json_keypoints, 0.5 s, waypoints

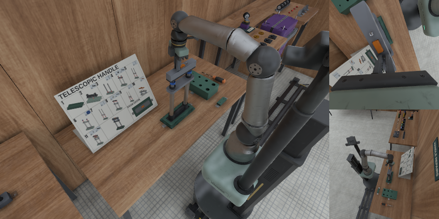R 461 37 1065, 0 0 -100, -93 37 0, 8. Base. Camera -45 653 1633, 46 -49 -74, -72 -69 0
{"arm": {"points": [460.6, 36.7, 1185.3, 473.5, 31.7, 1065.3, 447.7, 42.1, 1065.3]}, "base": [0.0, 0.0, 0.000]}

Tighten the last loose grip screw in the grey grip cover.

{"arm": {"points": [460.5, 37.0, 1185.4, 468.0, 30.7, 1065.4, 452.9, 43.8, 1065.4]}, "base": [0.0, 0.0, -0.001]}
